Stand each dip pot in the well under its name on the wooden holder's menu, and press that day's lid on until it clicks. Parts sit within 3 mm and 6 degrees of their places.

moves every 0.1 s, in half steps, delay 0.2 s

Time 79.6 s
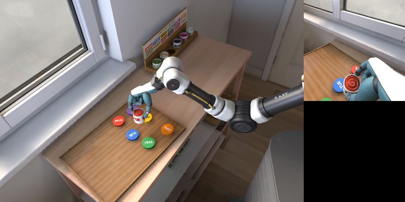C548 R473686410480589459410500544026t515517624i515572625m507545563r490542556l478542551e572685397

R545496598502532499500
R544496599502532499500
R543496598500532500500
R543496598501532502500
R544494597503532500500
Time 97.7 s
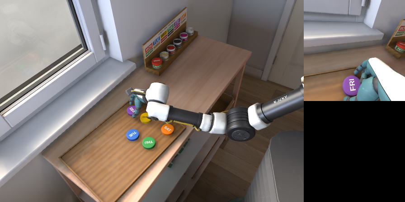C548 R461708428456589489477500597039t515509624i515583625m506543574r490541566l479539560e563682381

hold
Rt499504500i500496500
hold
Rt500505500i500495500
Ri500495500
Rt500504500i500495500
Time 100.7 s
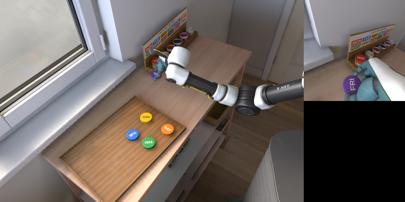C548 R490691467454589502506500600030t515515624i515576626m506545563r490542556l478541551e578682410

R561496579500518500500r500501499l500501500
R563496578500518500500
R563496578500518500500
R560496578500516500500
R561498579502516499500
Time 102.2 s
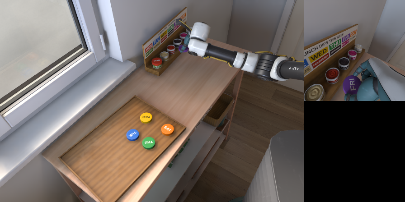C548 R525691514458589518539500592030t515515624i515576626m506545563r490543556l478542551e601667437

B497495502
B494490504
B491485506
B488480508
B485476509
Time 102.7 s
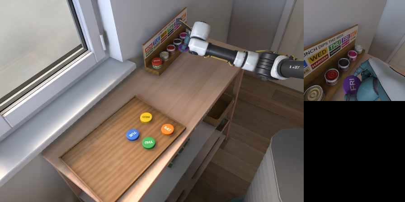C548 R525691515458589517538500593030t515515624i515576626m506545563r490543556l478542551e603667439

B483472510
B482469512
B480466513
B479466513
B479465514
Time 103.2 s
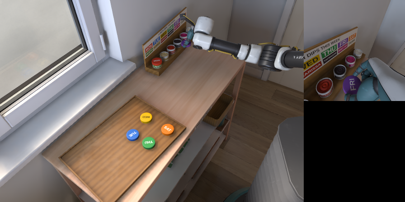C548 R529691525457589516534500594030t515515624i515576626m506545563r490543556l478542551e609667451

B479464514
B480465513
B480467513
B481469512
B483472511
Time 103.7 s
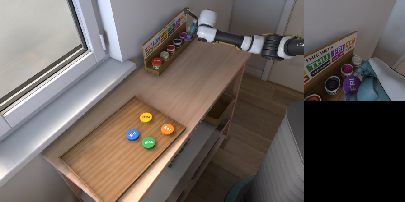C548 R534692539456589513529500596030t515515624i515576626m506545563r490543556l478542551e618667471

B486476509
B488480508
B491484506
B494490504
B497495502
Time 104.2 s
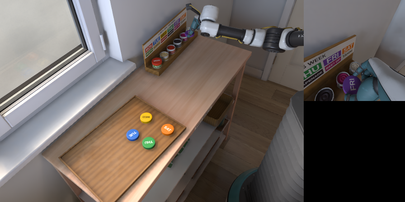C548 R536691548456589512525500597030t515515624i515576626m506545563r490543556l478542551e622667482

hold
hold
hold
hold
hold
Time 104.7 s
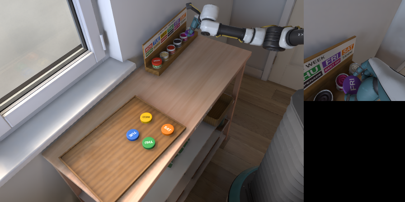C548 R536691548456589512525500597030t515515624i515576626m506545563r490543556l478542551e623667483

hold
hold
hold
R487498509
R472502520
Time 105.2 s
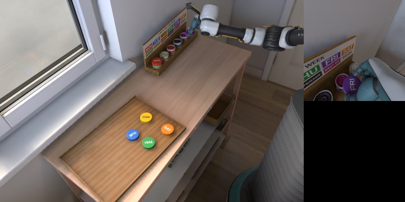C548 R536691548456589511525500597030t515515624i515576626m506545563r490543556l478542551e623667483

R466506521500502500500
R471510518
R484512509
R496512502
R504512500
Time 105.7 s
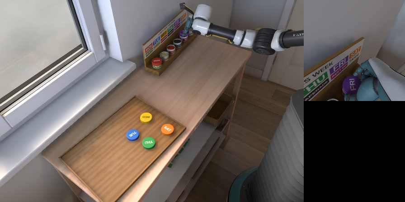C548 R529694553456589511526501597030t515515624i515576626m506545563r490543556l478542551e611666478

R504512498
R503508496
hold
R503498496
hold
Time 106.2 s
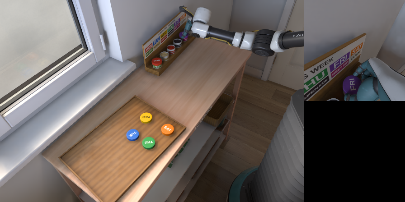C548 R529697554456589512526500597030t516515624i515576626m506545563r490543556l478542551e609667477

Rt500510499i501489499
Rt500503500i500496500
R501494497t500499500i500501500
Rt500497500i500503500
R502490499t500495500i500505500
R504480498t500493500i500509500m500499505r500498504l501498503
R502470495t499496500i500506500m500498507r500499504l501497504
R497474477m500498508r500498507l500499504
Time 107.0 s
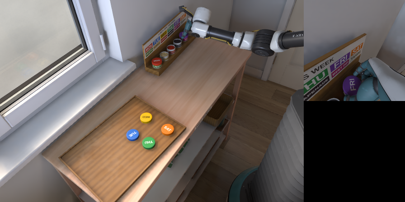C548 R529696554456589512526500597038t515510625i515582626m506544564r490542556l478542551e609667477

R492484459t500501500m500500506l500499502
R490496453m500501504r500500504l500500502
R492500459i500499500m500501503r500500502
R497506477r500500502l501500502
R500514491r500500502
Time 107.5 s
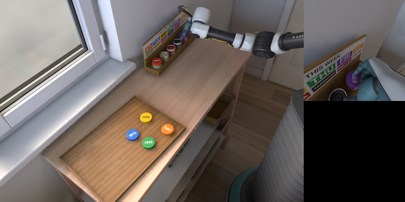C548 R526693545456589512526500597041t515509625i515585626m506543573r490541564l478540556e610669475

R503522496r500500502l501500502
R504532495l500500502
R504544495
R503554496
R501554497i498499500
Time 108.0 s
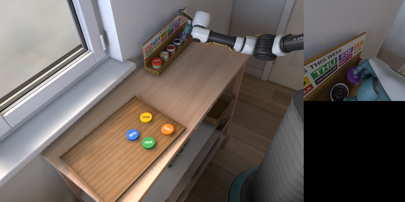C548 R527695544455588515526497597041t515509625i517585626m506543574r490541566l478540559e611671474

hold
Ri497499500
R496550497i496499500
R496544497t500496500i495503500
R496514500i494504500
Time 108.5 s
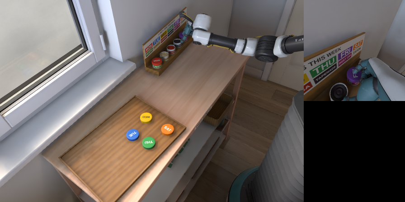C548 R527696544455587518526494596041t515509625i519585625m506543574r490541566l478540559e611672473

R494484497485496497500
R483472473489486497500i494503500
R472468440494474501500i496503500
R464472417496468502500i501500500
R463480411498464501500i503499500
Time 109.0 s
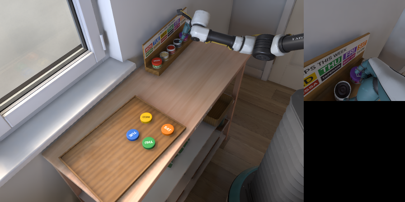C548 R523694540456589510519499598046t515505625i512590625m506543574r490541566l478540559e610671474

R460490413500462500500
R459494415500462500500
R459496415498464501500
R459496415498464501500
R459496415500464500500
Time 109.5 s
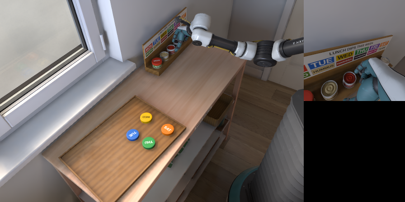C548 R513690517455589494486500599046t515505625i515589625m506543574r490541566l478540559e610675469

R461496414500464500500
R462496414500464500500
R464496413500464500500
R467496409500464500500
R471496409498464501500
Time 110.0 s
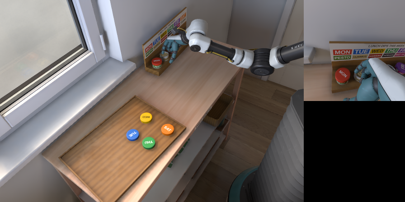C548 R502691493460589479454500589046t515505625i515589625m506543574r490541566l478540559e605679460

R477496408498464501500
R481496406501462502500
R484496407501464502500
R487496405500464500500
R494498405500464500500
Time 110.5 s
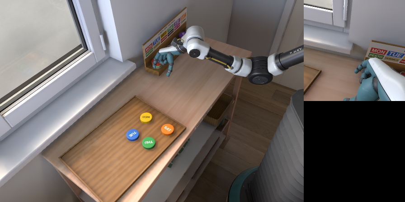C548 R495690468469589467427499568046t515505625i515589625m506543574r490541566l478540559e599681449

R499496405498464501500
R502496403500464500500
R503496405500464500500
R506498401500462500500
R509500404500464500500
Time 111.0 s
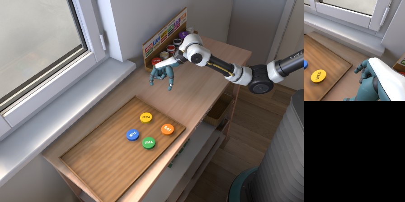C548 R494690442482589459408500540046t515505625i515589625m506543574r490541566l478540559e596683437

R509508404499464498500
R509518404499464498500
R508530402498464501500
R510538408498466501500
R507538425500472500500
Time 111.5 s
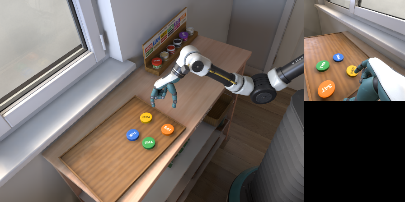C548 R496695414498589455400500504046t515505625i515589625m506543574r490541566l478540559e594684422

R505530445500480500500
R504516470500490500500
hold
hold
R502496499
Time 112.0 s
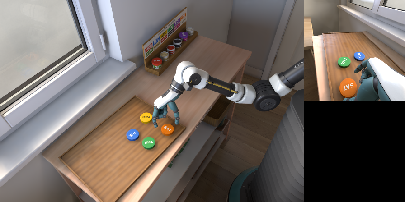C548 R497702402506589455401500488046t515505625i515589625m506543574r490541566l478540559e594684415

hold
hold
R501498497
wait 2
R501496497
hold
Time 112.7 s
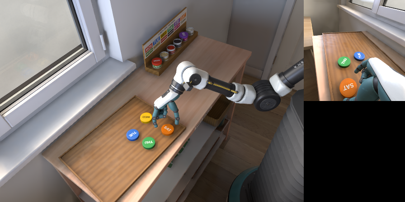C548 R497702402506589455401500488046t515505625i515589625m506543574r490541566l478540559e594684415

hold
R504512491t500504500i500496500
R506528485
R505530488t500499500i500498500
R503520494t500504500i501494500m500500499r500500499
Rt500501500i500499500m500500501r500499500
Rt500504500i500495500m500500499r500500499
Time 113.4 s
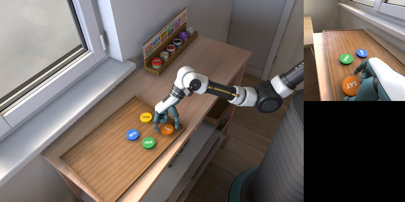C548 R498708400506589455401500488043t515507625i515586625m506543574r490541566l478540559e595685414

Rt499502500i499502500m500500501r500500501
Ri500502500
Rt499504500i500495500
R502500499
Rr500500499
Rt499504500i500495500
Rt499504500i500495500
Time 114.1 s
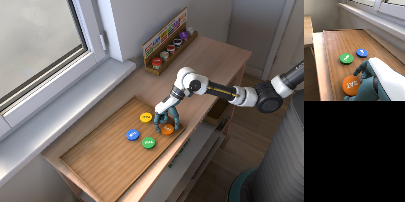C548 R498708400506589455401500488037t516509625i515578625m506543575r490540566l478540559e595685414

Rt499504500i500495500
Rt499504500i500495500
Rt499505500i500495500
Rt499504500i500497500m500500499
Rt500509499i501492498m500500497r500500498l501500499
Rt500514499i501488498r500500497l501500497
Rm500500497
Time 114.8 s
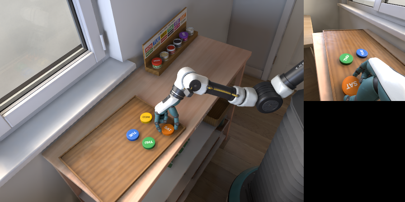C548 R498708400505589455401500488033t516511625i515575626m506543574r490540566l478540559e595685414

Rt500515499i501487498m500500497r500500497
Rt500515498m500500497r500500497l500500498
Rm500500497l500500498
R502492499m500500497r500500497l500501498
R503478501
R499454512501504502500m500500497r500501497l500501498
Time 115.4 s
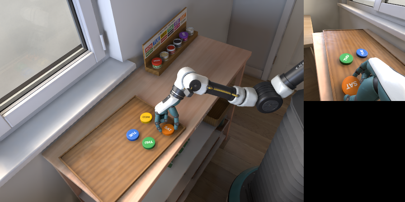C548 R498708400506589455401500488031t516512624i515573625m506544568r490540561l479540555e595685414

R499436528501510502500
R497436558500518500500m500500497r500501498l500501498
R496444584500526500500
R494458599500532500500
R493470604500534500500m500501499r500501499l500500499
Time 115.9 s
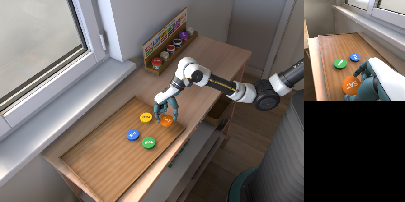C548 R497697407502589455400500496031t516512624i515574625m506544565r490541558l478541552e594684418

R492482607500534500500
R494490606500534500500
R495496605500536500500r499501499
R498498606500536500500
R503498607500536500500
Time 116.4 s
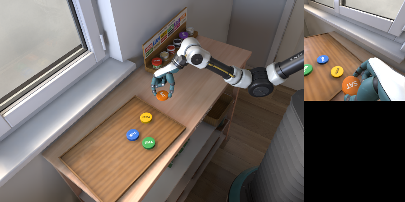C548 R494690438487589456404500529032t516512624i515574625m506545563r490542556l478542551e595682438

R510496606503536501500
R516496605503536501500
R522496604500536500500
R530496602500534500500
R536496601500534500500
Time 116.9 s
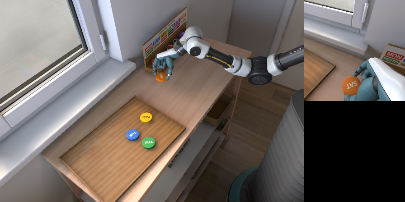C548 R495691468473589463420500560032t516512624i515574625m506545563r489542556l478542551e600680453

R543496600501536502500
R550496596503536501500
R554496591502536499500
R557496589500536500500
R559496588500534500500
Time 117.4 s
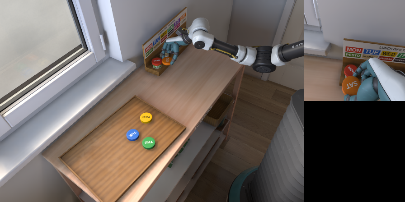C548 R505691496462589474443500582032t516512624i515574625m506545563r489542556l478542551e612678468

R562496589500534500500
R561496588500536500500
R561496588500536500500
R559496588502536499500
R559496588502536499500
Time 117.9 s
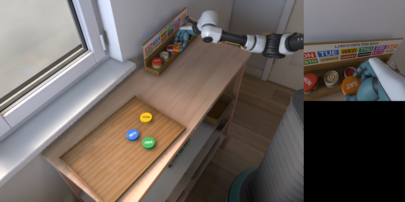C548 R519691519456589486470500595032t515512624i515574625m506545563r489542556l478542551e623672479

R561496588500536500500
R561496588500534500500
R559496588500534500500
R557498585502534499500
R549500569502530499500
